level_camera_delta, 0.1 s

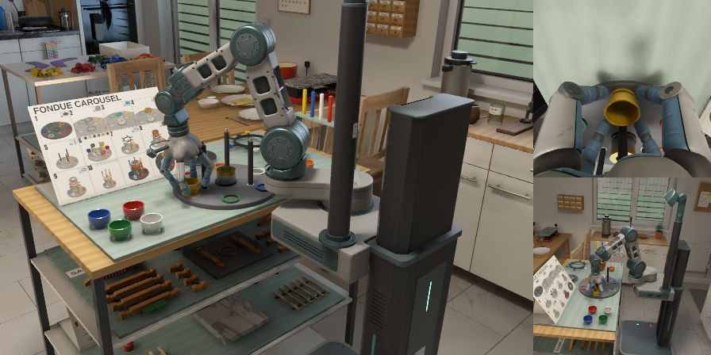R -220 609 1410, 13 99 9, 9 -11 99, 69, tips 0 -44 157, 44 0 158, 0 44 157, -44 0 157. Base. Camera 673, 0 39 92, 100 -1 0

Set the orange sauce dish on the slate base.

R502485501500500500501t500498500i502500500m500502500r498500500 B500500500
